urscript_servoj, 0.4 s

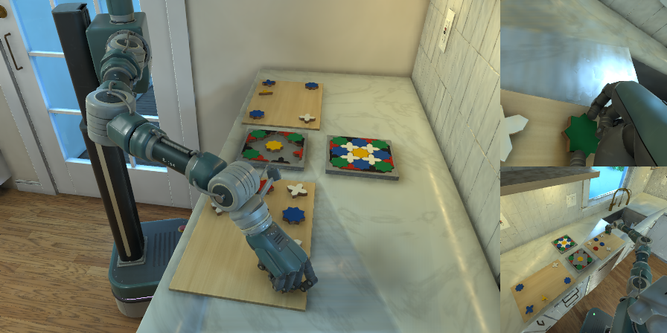R joints 72 92 -82 52 92 -45 6, 381 -798 12, -1 -1 -100, 71 -71 0, 25, tips 16 19 107, 16 75 107, 6 44 70, -10 40 62, -21 40 56. Torso joints 667. Base. Camera 246 -1253 610, 12 81 -57, 99 -16 -1
servoj([1.2596, 1.6032, -1.4396, 0.8999, 1.6131, -0.7912, 0.1078])
rq_move(188)
set_thumb([0.016, 0.019, 0.107])
set_index([0.016, 0.075, 0.107])
set_middle([0.006, 0.044, 0.070])
set_ring([-0.010, 0.040, 0.062])
set_little([-0.021, 0.040, 0.056])
set_torso([0.667])
set_base([0.000, 0.000, 0.0000])

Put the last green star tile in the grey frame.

servoj([1.2872, 1.6438, -1.3842, 1.0060, 1.5086, -0.8622, 0.1958])
rq_move(228)
set_thumb([0.016, 0.025, 0.105])
set_index([0.017, 0.069, 0.106])
set_middle([0.006, 0.044, 0.065])
set_ring([-0.010, 0.040, 0.058])
set_little([-0.021, 0.040, 0.053])
set_base([0.000, 0.000, 0.0003])
